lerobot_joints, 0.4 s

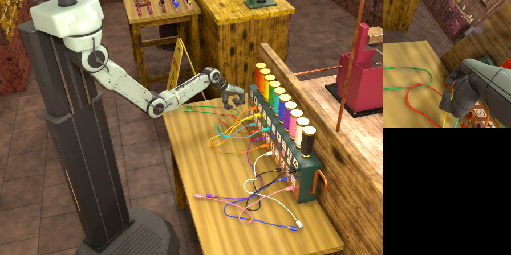R joints -77 29 68 -14 -63 8, 276 665 84, 15 -7 -99, 37 93 -1, 8, tips 22 37 128, 24 75 131, 8 52 90, -14 48 80. Torso joints 709. Base. Camera 1251 -811 1331, -52 60 -61, 78 62 -6
{"j1.pos": -76.6, "j2.pos": 29.2, "j3.pos": 68.4, "j4.pos": -14.4, "j5.pos": -62.7, "j6.pos": 7.8, "grip.pos": 7, "thumb_x.pos": 22.5, "thumb_y.pos": 37.1, "thumb_z.pos": 128.5, "index_x.pos": 24.0, "index_y.pos": 75.3, "index_z.pos": 130.6, "middle_x.pos": 7.8, "middle_y.pos": 52.4, "middle_z.pos": 89.7, "ring_x.pos": -13.6, "ring_y.pos": 48.5, "ring_z.pos": 80.0, "t1.pos": 708.8, "forward.pos": 0.0, "left.pos": 0.0, "turn_left.pos": 0.0}

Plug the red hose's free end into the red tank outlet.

{"j1.pos": -76.7, "j2.pos": 29.3, "j3.pos": 69.3, "j4.pos": -14.3, "j5.pos": -63.6, "j6.pos": 7.6, "grip.pos": 7, "thumb_x.pos": 22.5, "thumb_y.pos": 37.1, "thumb_z.pos": 128.2, "index_x.pos": 23.9, "index_y.pos": 75.3, "index_z.pos": 130.6, "middle_x.pos": 7.8, "middle_y.pos": 52.5, "middle_z.pos": 89.9, "ring_x.pos": -12.8, "ring_y.pos": 48.5, "ring_z.pos": 79.3, "t1.pos": 664.2, "forward.pos": 0.0, "left.pos": 0.0, "turn_left.pos": 0.0}
